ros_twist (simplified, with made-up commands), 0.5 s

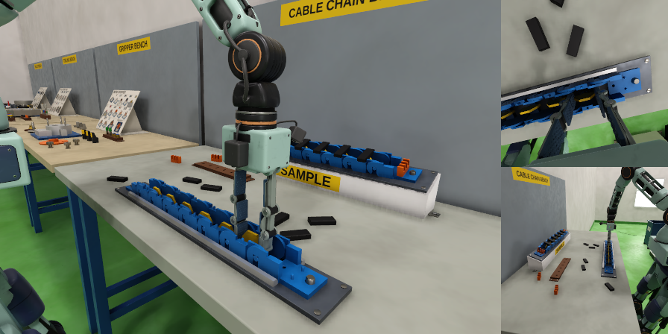R 353 -367 46, -1 0 -100, 1 -100 0, 45. Base. Camera 39 -666 282, 69 68 -26, 70 -71 2

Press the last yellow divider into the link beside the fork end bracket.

twist: {linear: {x: -0.001, y: 0.000, z: -0.032}, angular: {x: 0.00, y: 0.00, z: 0.00}}
gripper: {position: 0.035}
cmd_vel: {linear: {x: 0.000, y: 0.000}, angular: {z: 0.000}}
